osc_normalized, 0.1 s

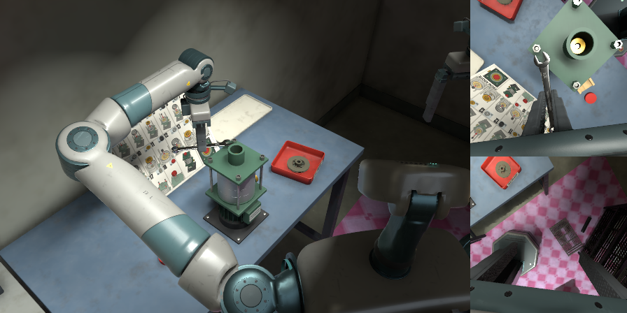R 455 -345 419, 1 0 -100, 0 -100 0, 128. L 595 284 267, 1 0 -100, -100 -3 -1, 13. Base. Camera -313 318 1088, 71 -10 -69, -14 -99 0

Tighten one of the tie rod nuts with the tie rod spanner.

[0.000, 0.000, 0.000, 0.000, 0.000, 0.000, -1.00, 0.007, -0.006, -0.001, 0.000, 0.000, -0.020, 1.00, 0.000, 0.000, 0.000]
